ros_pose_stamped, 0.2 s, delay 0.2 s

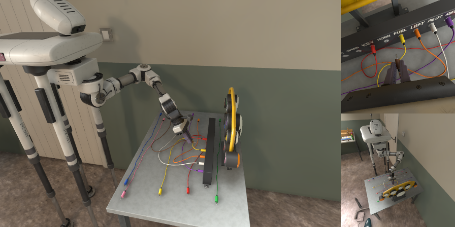R 745 31 826, 50 -6 -86, -12 -99 1, 11. Base. Camera 859 -855 1517, -20 84 -50, 98 22 -3
pose: {position: {x: 0.7455, y: 0.0310, z: 0.8262}, orientation: {x: 0.964, y: -0.056, z: 0.261, w: 0.018}}
gripper: {position: 0.0108}
base: {forward: 0.0000, left: 0.0000, turn_left: 0.000}

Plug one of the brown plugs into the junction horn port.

pose: {position: {x: 0.7853, y: 0.0515, z: 0.8053}, orientation: {x: 0.966, y: -0.003, z: 0.260, w: 0.005}}
gripper: {position: 0.0000}
